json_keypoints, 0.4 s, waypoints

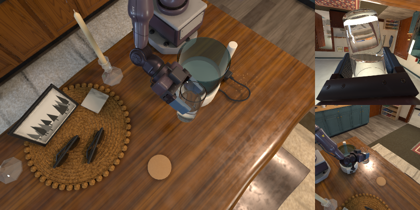R 280 348 250, -13 91 -38, -94 -24 -24, 70. Camera 462 451 743, -20 -30 -93, -72 69 -6
{"arm": {"points": [296.4, 238.0, 295.8, 322.4, 358.4, 260.7, 238.2, 337.0, 239.0]}}

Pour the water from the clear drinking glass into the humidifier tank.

{"arm": {"points": [278.6, 235.2, 344.0, 286.4, 355.6, 306.1, 216.6, 326.1, 281.5]}}
